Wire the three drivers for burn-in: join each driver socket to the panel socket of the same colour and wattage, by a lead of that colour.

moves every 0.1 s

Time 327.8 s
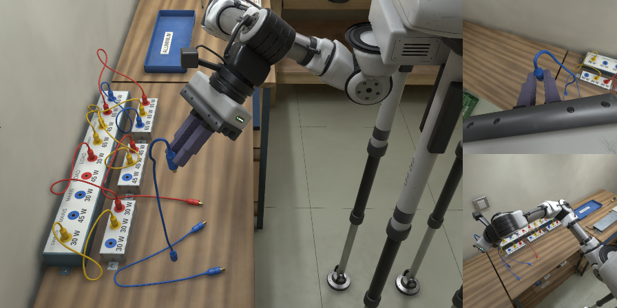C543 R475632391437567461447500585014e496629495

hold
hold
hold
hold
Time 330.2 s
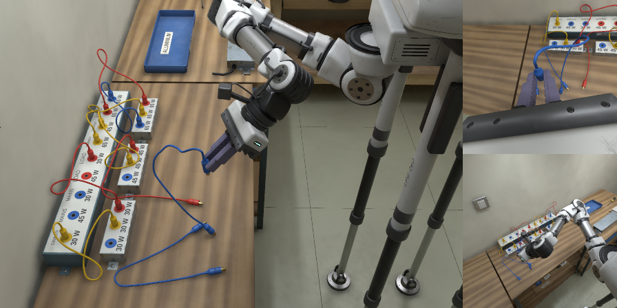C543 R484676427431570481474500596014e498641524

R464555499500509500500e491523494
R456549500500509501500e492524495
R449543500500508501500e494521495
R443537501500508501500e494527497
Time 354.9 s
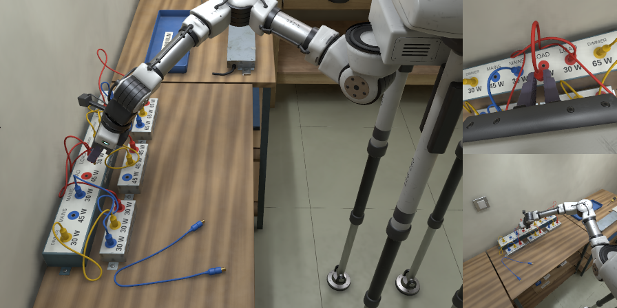C543 R407714479441581502504501600013e504642539

R471527506502499510500e490520493
R486521503e493515495
R495509502
hold
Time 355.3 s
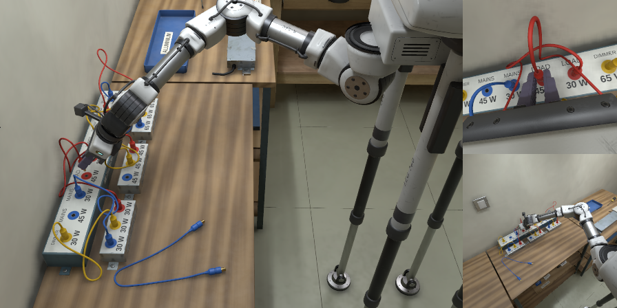C543 R401721480437577502504500600013e502648537

hold
R509507504501500500500
R518512508
R521511510501500500500
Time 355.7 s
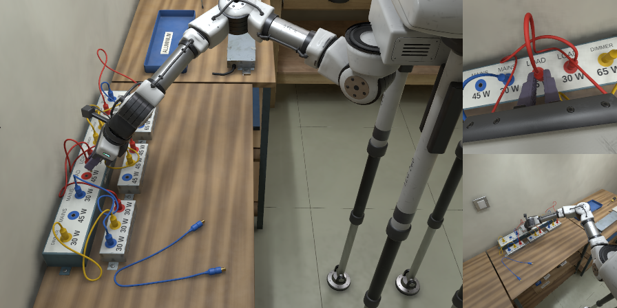C543 R406724482436577503504499600013e503648539

R516505507
R502503501
R489503495e493503490
R480503492e489505484
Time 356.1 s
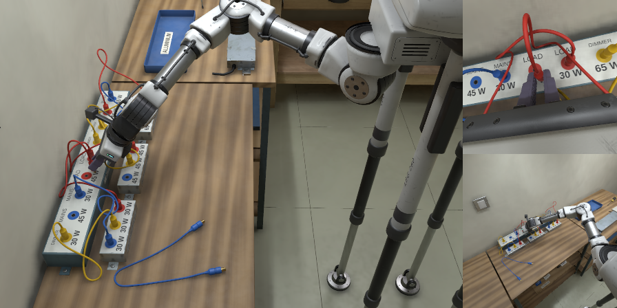C543 R406725482437577503504499600013e504649540

R480502491e489506484
R487502494
hold
R500503501
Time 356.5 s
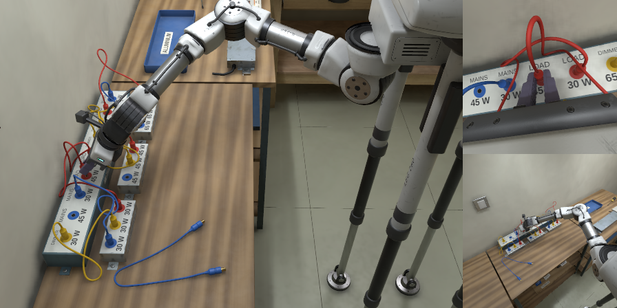C543 R401726480437577503504499600013e501651536

R500505501
R500507500
R500506500
R500505500
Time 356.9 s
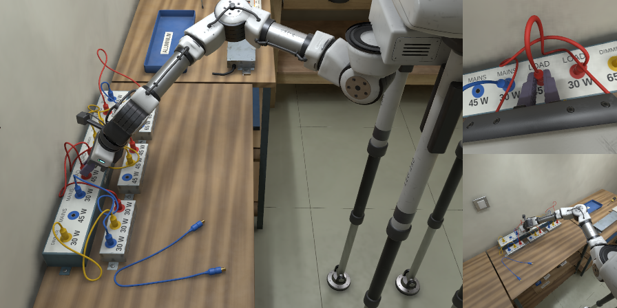C543 R401727480436577503504499600013e500652536

hold
hold
R500507501
R500510501
R500513500
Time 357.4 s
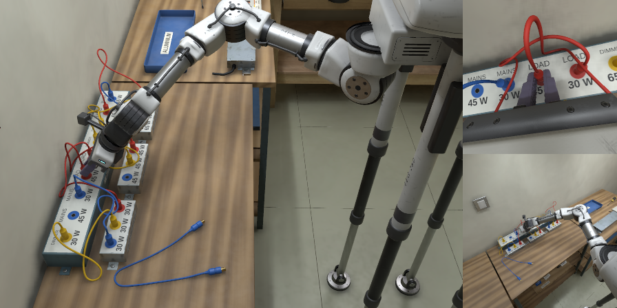C543 R401727480436576503504499600013e501653536

R500515500
R500517500
R500518500
R500521501e497508497
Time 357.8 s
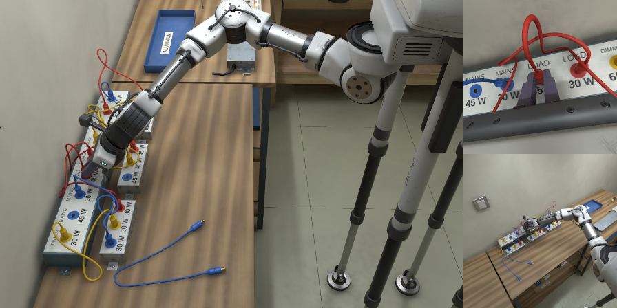C543 R402728480434575503504499600013e500654537

R499523501e496507495
R499524500
R499523500
R499517500
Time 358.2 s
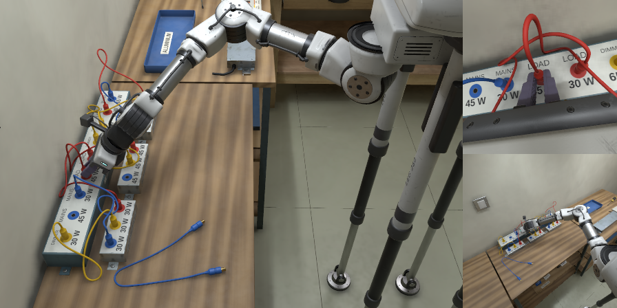C543 R402728480433575503504499600013e500654536

R499511500
R499506500
R499502500
R499501500
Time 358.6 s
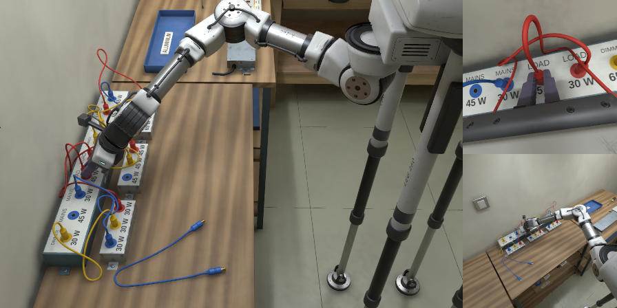C543 R401728480436577503504499600013e500653536

hold
hold
R500503500
R500505500
R500508500
